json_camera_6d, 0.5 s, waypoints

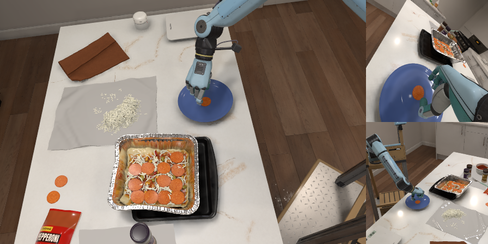R 74 -92 1118, 8 58 81, -35 78 -53, 33, tips 15 14 109, 15 80 110, 6 44 75, -10 41 66, -21 39 59. Camera 916, -8 -56 -82
{"arm": {"position": [0.074, -0.092, 1.118], "rotation": [0.935, 0.241, -0.262, -0.347, 0.776, -0.526], "gripper": 0.033, "thumb": [0.015, 0.014, 0.109], "index": [0.015, 0.080, 0.110], "middle": [0.006, 0.044, 0.075], "ring": [-0.010, 0.041, 0.066], "little": [-0.021, 0.039, 0.059]}}

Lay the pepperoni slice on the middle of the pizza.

{"arm": {"position": [0.077, -0.078, 1.135], "rotation": [0.936, 0.234, -0.262, -0.342, 0.778, -0.527], "gripper": 0.027, "thumb": [0.015, 0.017, 0.108], "index": [0.015, 0.077, 0.108], "middle": [0.006, 0.044, 0.073], "ring": [-0.010, 0.041, 0.064], "little": [-0.021, 0.039, 0.060]}}
